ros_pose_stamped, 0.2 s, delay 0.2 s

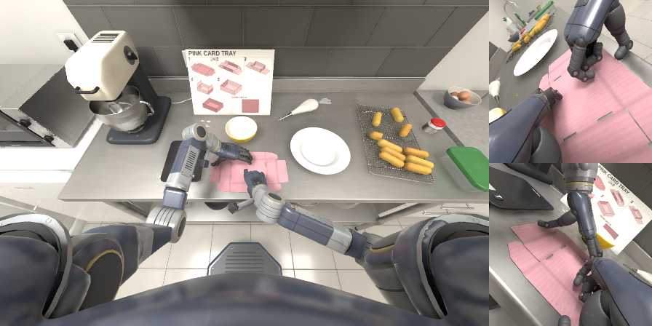R 382 -19 4, 20 5 -98, 95 25 21, 31, tips 17 14 107, 16 77 107, 6 44 74, -10 40 66, -22 39 60. L 489 57 -4, 2 -1 -100, -8 100 -1, 96, tips 14 37 106, 21 -129 107, 2 -132 107, -13 -131 105, -31 -124 85. Base. Head 0 58. Camera 95 0 641, 53 0 -85, 0 -100 0
right_pose: {position: {x: 0.3816, y: -0.0192, z: 0.0035}, orientation: {x: 0.609, y: 0.787, z: 0.083, w: 0.063}}
right_gripper: {position: 0.0306}
right_thumb: {thumb_x: 0.0169, thumb_y: 0.0144, thumb_z: 0.1073}
right_index: {index_x: 0.0161, index_y: 0.0766, index_z: 0.1072}
right_middle: {middle_x: 0.0060, middle_y: 0.0435, middle_z: 0.0741}
right_ring: {ring_x: -0.0097, ring_y: 0.0403, ring_z: 0.0663}
right_little: {little_x: -0.0216, little_y: 0.0392, little_z: 0.0597}
left_pose: {position: {x: 0.4889, y: 0.0569, z: -0.0042}, orientation: {x: -0.041, y: 0.999, z: -0.005, w: 0.009}}
left_gripper: {position: 0.0960}
left_thumb: {thumb_x: 0.0135, thumb_y: 0.0366, thumb_z: 0.1058}
left_index: {index_x: 0.0208, index_y: -0.1291, index_z: 0.1071}
left_middle: {middle_x: 0.0020, middle_y: -0.1322, middle_z: 0.1069}
left_ring: {ring_x: -0.0127, ring_y: -0.1307, ring_z: 0.1045}
left_little: {little_x: -0.0306, little_y: -0.1241, little_z: 0.0846}
base: {forward: 0.0000, left: 0.0000, turn_left: 0.000}
head: {pan: 0.000, tilt: 1.013}

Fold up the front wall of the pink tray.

right_pose: {position: {x: 0.3897, y: -0.0200, z: 0.0117}, orientation: {x: 0.605, y: 0.781, z: 0.123, w: 0.095}}
right_gripper: {position: 0.0158}
right_thumb: {thumb_x: 0.0152, thumb_y: 0.0199, thumb_z: 0.1055}
right_index: {index_x: 0.0159, index_y: 0.0767, index_z: 0.1072}
right_middle: {middle_x: 0.0060, middle_y: 0.0435, middle_z: 0.0742}
right_ring: {ring_x: -0.0097, ring_y: 0.0403, ring_z: 0.0664}
right_little: {little_x: -0.0215, little_y: 0.0392, little_z: 0.0597}
left_pose: {position: {x: 0.4857, y: 0.0586, z: -0.0162}, orientation: {x: -0.040, y: 0.999, z: 0.018, w: -0.002}}
left_thumb: {thumb_x: 0.0160, thumb_y: 0.0336, thumb_z: 0.1088}
left_index: {index_x: 0.0210, index_y: -0.1294, index_z: 0.1075}
left_middle: {middle_x: 0.0043, middle_y: -0.1137, middle_z: 0.1161}
left_ring: {ring_x: -0.0126, ring_y: -0.1304, ring_z: 0.1043}
left_little: {little_x: -0.0309, little_y: -0.1251, little_z: 0.0832}
base: {forward: 0.0002, left: 0.0000, turn_left: 0.000}
